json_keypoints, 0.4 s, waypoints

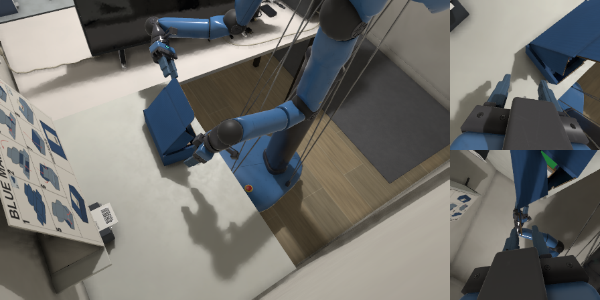R 471 -64 1015, -14 97 -20, -69 -24 -68, 30. L 441 258 947, 43 -23 -88, -57 -82 -7, 60. Base. Camera 553 779 1877, -21 -48 -85, -97 22 11
{"right": {"points": [487.7, -180.3, 1038.0, 488.2, -57.9, 1031.7, 453.6, -69.7, 997.6]}, "left": {"points": [389.7, 284.8, 1052.3, 418.2, 225.0, 944.5, 463.9, 290.5, 950.0]}, "base": [0.0, 0.0, 0.000]}

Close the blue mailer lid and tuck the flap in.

{"right": {"points": [499.8, -176.7, 1023.7, 492.5, -55.2, 1037.9, 456.5, -63.7, 1004.2]}, "left": {"points": [410.7, 315.2, 1045.9, 433.0, 238.5, 947.9, 496.2, 286.6, 957.2]}, "base": [-0.2, 0.0, 0.000]}
